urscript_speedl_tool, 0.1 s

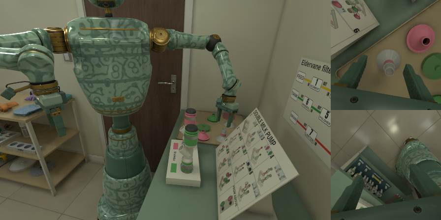R -352 275 478, 1 100 -1, -72 1 70, 80. L 315 426 805, -6 100 -4, -47 1 88, 64. Base. Camera 1366, 0 40 91, 100 0 0

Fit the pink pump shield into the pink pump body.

speedl(in_tool([0.000, 0.000, 0.000, 0.00, 0.00, 0.00]), a=5) # right
rq_move(69) # right
speedl(in_tool([-0.108, 0.048, 0.092, -0.07, -0.17, -0.08]), a=5) # left
rq_move(106) # left
set_base([0.000, 0.000, 0.00])
